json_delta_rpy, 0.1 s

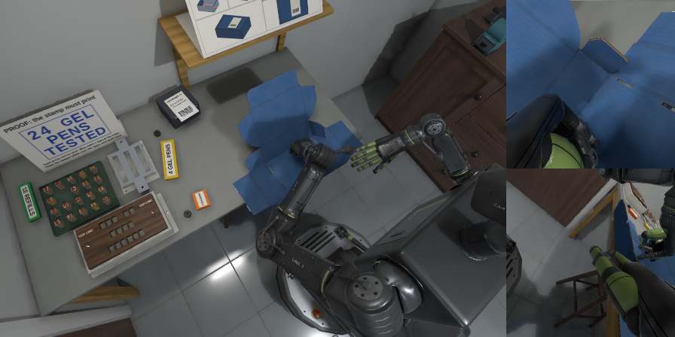R 284 -247 750, 13 8 -99, 20 97 10, 29, tips 56 104 74, 27 144 96, 4 153 102, -18 145 97, -40 124 84. L 443 -23 758, -7 2 -100, -92 38 8, 0, tips 21 -44 80, 16 -53 126, 6 -44 74, -10 -40 67, -22 -39 60. Base. Camera 223 429 1668, 29 -28 -91, -59 -81 6

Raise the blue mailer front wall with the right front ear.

{"right": {"position": {"x": 16.1, "y": 0.2, "z": 8.5}, "rotation": {"roll": -3.9, "pitch": 0.6, "yaw": 1.9}}, "left": {"position": {"x": 0.4, "y": 0.0, "z": -0.2}, "index": {"index_x": 0.0, "index_y": 1.1, "index_z": 0.0}}}
